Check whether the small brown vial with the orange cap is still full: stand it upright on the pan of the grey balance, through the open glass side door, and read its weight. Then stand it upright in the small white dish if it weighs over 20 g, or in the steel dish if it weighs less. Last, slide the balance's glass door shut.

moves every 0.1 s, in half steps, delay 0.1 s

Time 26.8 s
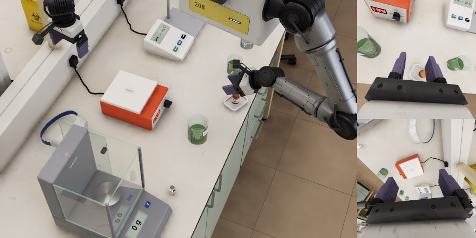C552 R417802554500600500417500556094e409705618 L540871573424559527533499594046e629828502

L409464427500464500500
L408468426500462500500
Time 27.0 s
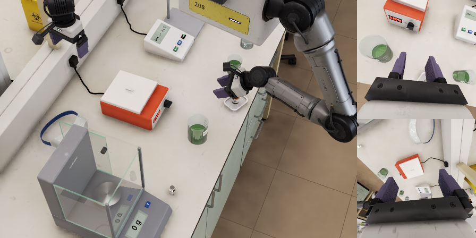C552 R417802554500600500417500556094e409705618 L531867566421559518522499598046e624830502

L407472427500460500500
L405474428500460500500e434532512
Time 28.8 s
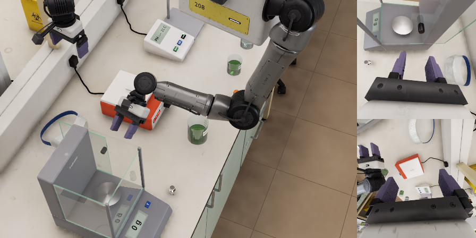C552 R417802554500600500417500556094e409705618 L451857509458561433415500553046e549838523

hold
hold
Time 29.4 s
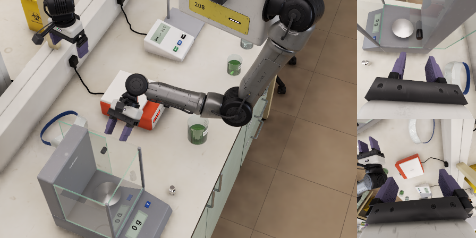C552 R417802554500600500417500556094e409705618 L447858504463561430412500547046e544836521

L475506455500486500492e463476481
L479506463500488500500e470478489
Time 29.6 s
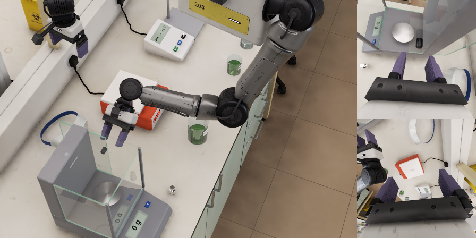C552 R417802554500600500417500556094e409705618 L445859501466561429410500544039e541833519

L484504472500492500500
L491502484
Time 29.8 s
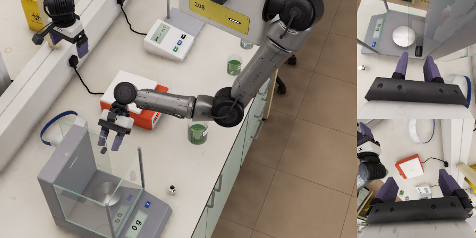C552 R417802554500600500417500556094e409705618 L443860496469561427408500540038e538831519

hold
hold
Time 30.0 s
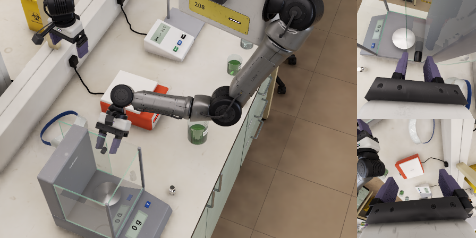C552 R417802554500600500417500556094e409705618 L442859495469561427408500539038e538831519

L501500502500500500475
hold
hold
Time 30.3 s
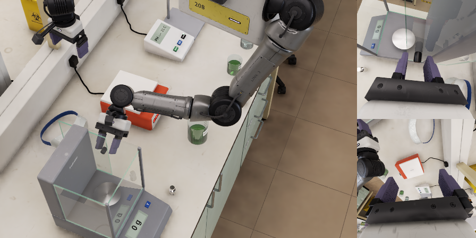C552 R417802554500600500417500556094e409705618 L442859496469561427408500539038e538831519

hold
hold
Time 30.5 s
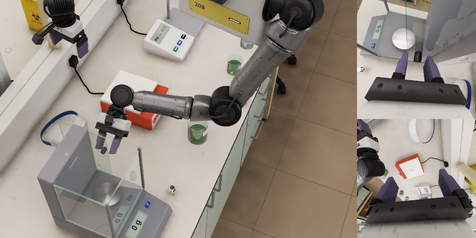C552 R417802554500600500417500556094e409705618 L442859496469561427408500539027e538831519

hold
hold
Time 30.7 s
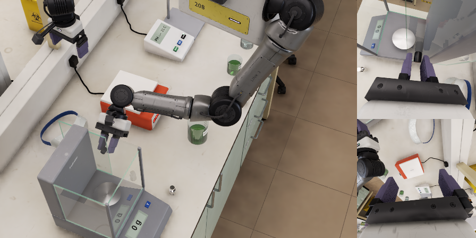C552 R417802554500600500417500556094e409705618 L442859496469561427408500539015e538831519

hold
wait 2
L521500490
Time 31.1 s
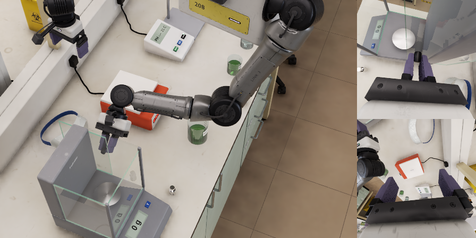C552 R417802554500600500417500556094e409705618 L442859496469561427408500539015e538831519

L544500481e546526492
L568500472e568536497
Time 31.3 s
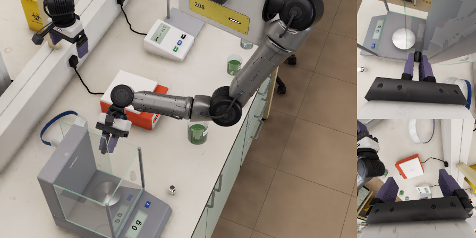C552 R417802554500600500417500556094e409705618 L445859495469561427408500539015e542833518

L575500468e575538508
L571500469e570532511
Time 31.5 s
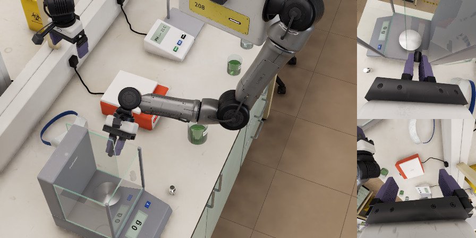C552 R417802554500600500417500556094e409705618 L452859491469561427408500540015e550837518

L562500474
L544500481
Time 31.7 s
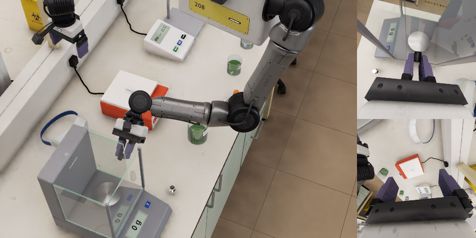C552 R417802554500600500417500556094e409705618 L461859488469561427408500540015e556840519

L531500487
L518502493
